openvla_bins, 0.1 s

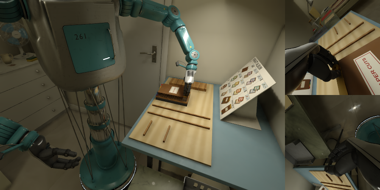R -228 210 472, 100 3 -2, -1 83 56, 24, tips 15 27 124, 21 67 125, 5 66 125. L 272 -16 889, 1 86 52, 20 -51 84, 17, tips 16 -28 124, 24 -59 126, 7 -61 125. Base. Camera 540, -1 -85 -52

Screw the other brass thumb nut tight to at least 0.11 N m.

128 128 128 128 128 128 65 128 128 128 128 128 128 128 128 128 128 128 128 128 159 147 6 128 128 128 128 128 128 128 128 128 128 128 128
